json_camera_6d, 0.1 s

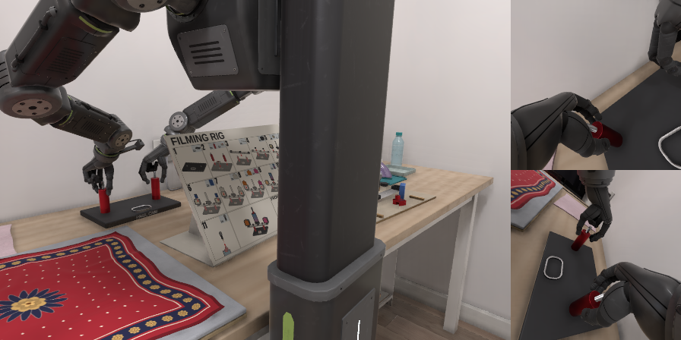R -324 32 1095, 0 98 22, -97 5 -23, 30, tips 13 18 105, 20 61 105, 5 61 105, -9 33 55, -18 33 49. L -434 57 974, 0 97 22, 81 13 -57, 30, tips 12 -18 105, 20 -60 105, 5 -61 105, -8 -33 56, -18 -33 50. Base. Camera 356, 1 -98 -22
{"right": {"position": [-0.324, 0.032, 1.095], "rotation": [0.240, 0.215, -0.947, -0.971, 0.052, -0.234], "gripper": 0.030, "thumb": [0.013, 0.018, 0.105], "index": [0.020, 0.061, 0.105], "middle": [0.005, 0.061, 0.105], "ring": [-0.009, 0.033, 0.055], "little": [-0.018, 0.033, 0.049]}, "left": {"position": [-0.434, 0.057, 0.974], "rotation": [0.583, -0.180, 0.793, 0.813, 0.131, -0.568], "gripper": 0.030, "thumb": [0.012, -0.018, 0.105], "index": [0.020, -0.060, 0.105], "middle": [0.005, -0.061, 0.105], "ring": [-0.008, -0.033, 0.056], "little": [-0.018, -0.033, 0.050]}, "base": [0.000, 0.000, 0.000]}

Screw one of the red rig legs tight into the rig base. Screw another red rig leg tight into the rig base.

{"right": {"position": [-0.324, 0.032, 1.095], "rotation": [0.615, 0.179, -0.768, -0.788, 0.133, -0.601], "gripper": 0.020, "thumb": [0.013, 0.023, 0.105], "index": [0.020, 0.057, 0.105], "middle": [0.005, 0.056, 0.105], "ring": [-0.009, 0.033, 0.055], "little": [-0.018, 0.033, 0.049]}, "left": {"position": [-0.435, 0.058, 0.974], "rotation": [0.208, -0.210, 0.955, 0.978, 0.045, -0.203], "gripper": 0.020, "thumb": [0.012, -0.024, 0.105], "index": [0.020, -0.056, 0.105], "middle": [0.005, -0.057, 0.105], "ring": [-0.008, -0.034, 0.056], "little": [-0.017, -0.033, 0.050]}, "base": [0.000, 0.000, 0.000]}
